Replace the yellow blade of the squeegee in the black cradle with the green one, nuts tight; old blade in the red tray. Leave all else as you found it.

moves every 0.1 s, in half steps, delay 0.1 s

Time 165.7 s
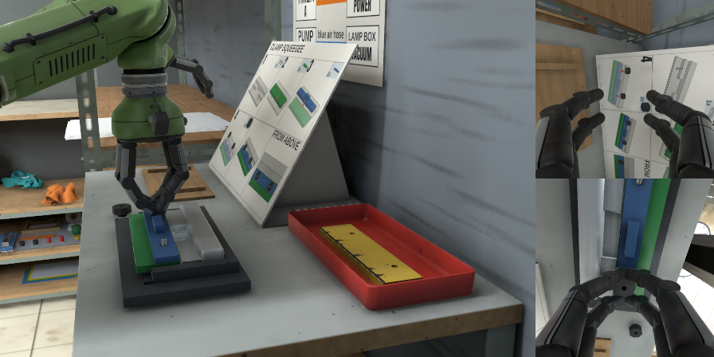C514 R461556440501600500405501468000t520496645i518505646m482504645r482495645e405508388 L464532527561571534571432515055t518535646i518465647m482465646r482535647e363517471

R498498498502606500500
R498496498500608500500
R498496500500608502500
R498498500502606500500
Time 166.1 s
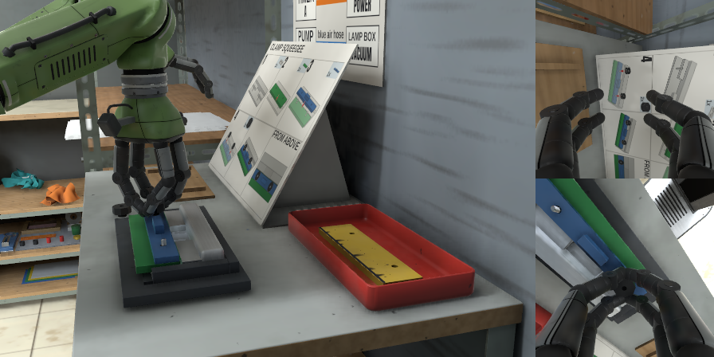C514 R461556440501600500412501547000t520496645i518505646m482504645r482495645e405511388 L464532527561571534571432515055t518535646i518465647m482465646r482535647e363517471

R500498500500606500500
R498496498500606500500
R498496498500606500500
R498496498502608500500
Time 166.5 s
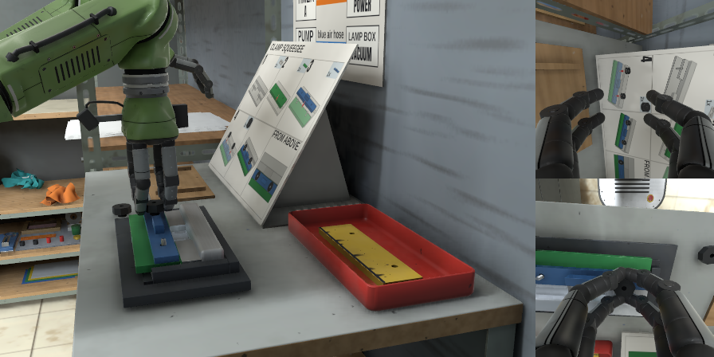C514 R461556440500600500474500596000t520496645i518505646m482504645r482495645e406514389 L464532527561571534571432515055t518535646i518465647m482465646r482535647e363517471

R498498498502606500500
R498498500500606500500
R498496500500608500500
R498498500500608500500
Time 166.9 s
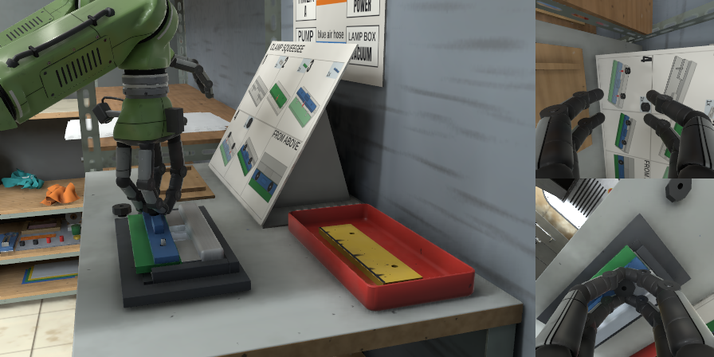C514 R461556440500600500552500585000t520496645i518505646m482504645r482495645e407517390 L464532527561571534571432515055t518535646i518465647m482465646r482535647e363517471

R498498500500606500500
R498496500500606500500
R498496498500600500500
R498498498500562500500
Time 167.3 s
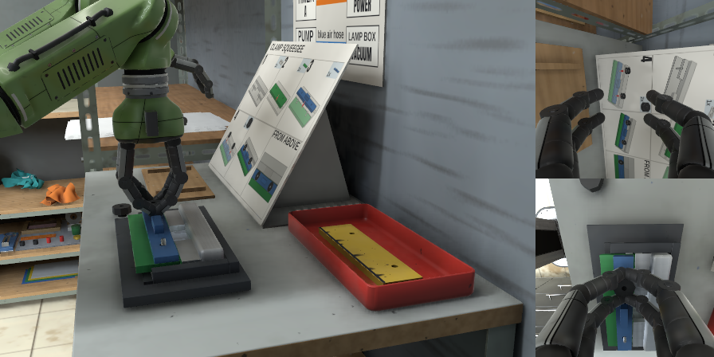C514 R461556440500600500598500520000t520496645i518505646m482504645r482495645e407520390 L464532527561571534571432515055t518535646i518465647m482465646r482535647e363517471

hold
hold
hold
Rt499512493i500480489m500481489r500518490
R498496500500496500500t499502497i500492495m500493495r500507496
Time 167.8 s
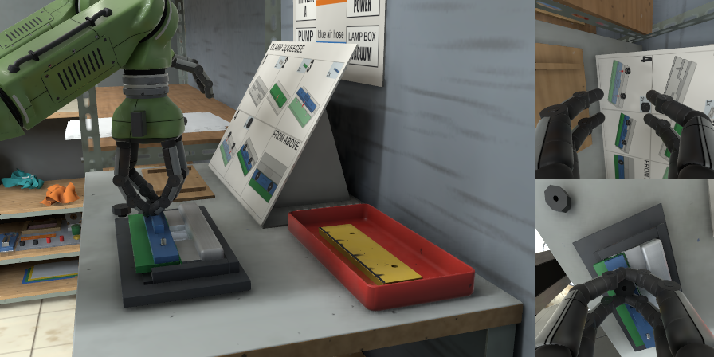C514 R461556440500600500600500492000t520496645i518505646m482504645r482495645e408520391 L464532527561571534571432515055t518535646i518465647m482465646r482535647e363517471

R498496500500488500500t499491501i500506500m500507500r500494501
R498498500500472500500t499488501i500511501m500512501r500490501
R498498500500438500500t498488501i500511501m500512501r500489501
R496498499500408500500t499491501i500510501m500511501r500490501
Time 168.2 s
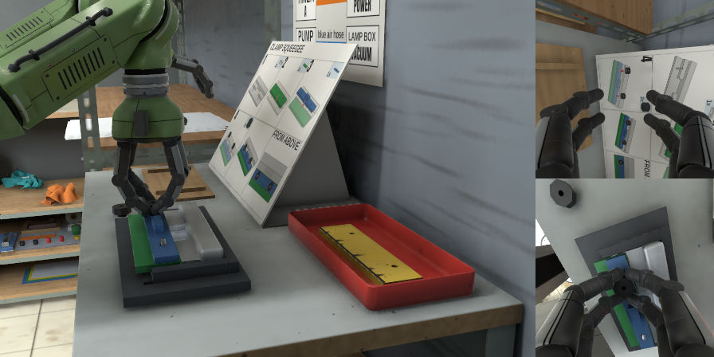C514 R461556440500600500600500503005t519489646i518510646m482509645r482490646e408520391 L464532527561571534571432515055t518535646i518465647m482465646r482535647e363517471

R498498498500396498500t500498501i500503501m500504501r500496501
R498500498500392500500t500501500i500500501m500500501r500500501
R498500498500392500500t500503500i500498500m500498500r500502500
R498498498500392500500
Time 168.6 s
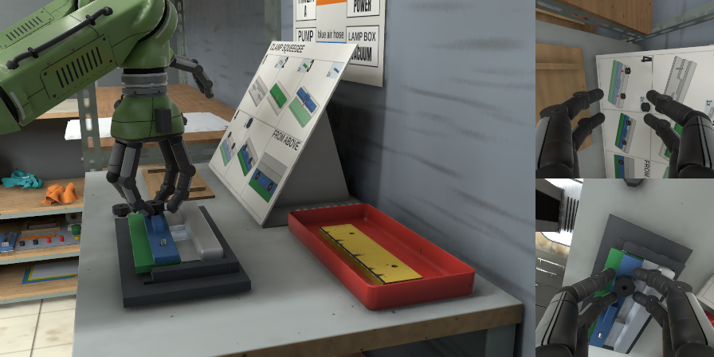C514 R461556440500600500570500571019t518482647i518518647m482518647r482482647e407518390 L464532527561571534571432515055t518535646i518465647m482465646r482535647e363517471

R498498498500390500500t500501500
R498498500500392498500
R498500500500392498500
R498500498500392500500
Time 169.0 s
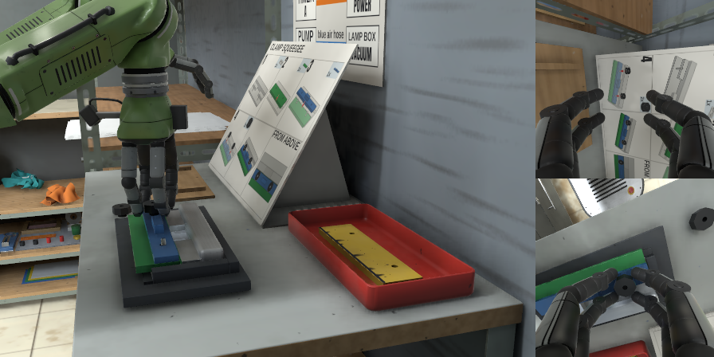C514 R461556440500600501495499600016t518484647i518516647m482517646r482484647e406516389 L464532527561571534571432515055t518535646i518465647m482465646r482535647e363517471

R500498498500394500500
R498500498500392500500
R498500498498392498500
R498498500500392498500
